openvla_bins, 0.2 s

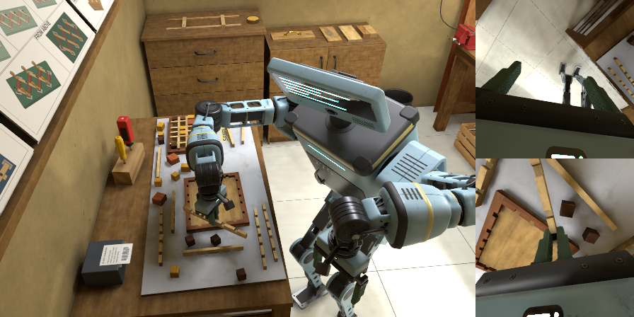R -79 201 1292, 5 75 66, -51 59 -63, 9. L 229 283 920, 3 78 63, -58 -50 64, 110. Base. Camera 1057, -3 -78 -63

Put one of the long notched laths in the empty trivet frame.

130 115 144 132 151 143 1 128 128 128 128 128 128 255 128 128 128
